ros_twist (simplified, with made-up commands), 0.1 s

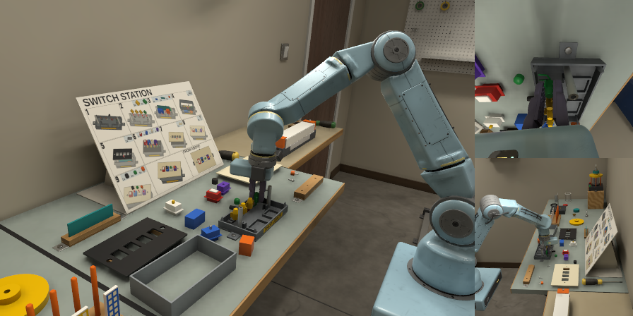R 501 175 37, 1 0 -100, -97 -25 -1, 13. Camera 125 903 437, 49 -80 -34, -84 -54 5

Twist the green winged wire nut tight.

twist: {linear: {x: 0.001, y: 0.019, z: -0.001}, angular: {x: 0.00, y: -0.01, z: -2.10}}
gripper: {position: 0.011}
